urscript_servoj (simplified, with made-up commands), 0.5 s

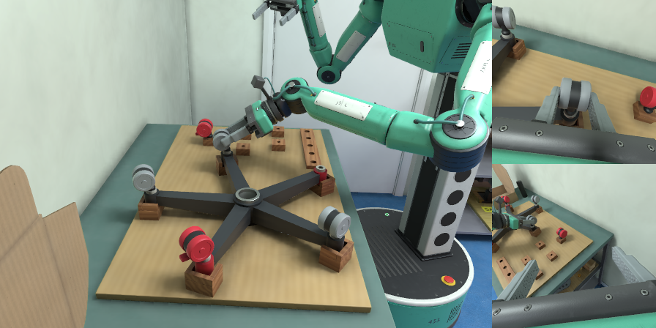R joints 12 29 22 140 -115 91 -9, 487 -301 342, 75 49 -46, 57 -82 6, 110. L joints 46 36 -63 100 7 -56 -120, 722 152 120, 85 -12 -51, -15 -99 0, 41. Torso joints 664. Base. Camera 883 1048 537, -20 -85 -48, -97 23 1
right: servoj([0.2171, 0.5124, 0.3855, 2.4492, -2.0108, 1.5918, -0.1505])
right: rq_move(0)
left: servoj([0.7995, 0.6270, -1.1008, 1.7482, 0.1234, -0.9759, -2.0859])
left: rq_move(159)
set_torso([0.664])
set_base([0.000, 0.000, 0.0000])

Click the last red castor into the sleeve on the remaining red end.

right: servoj([0.2176, 0.5130, 0.3868, 2.4509, -2.0095, 1.5928, -0.1491])
left: servoj([0.8056, 0.6273, -1.1015, 1.7498, 0.1421, -0.9823, -2.0903])
left: rq_move(129)
set_base([0.000, 0.000, -0.0005])
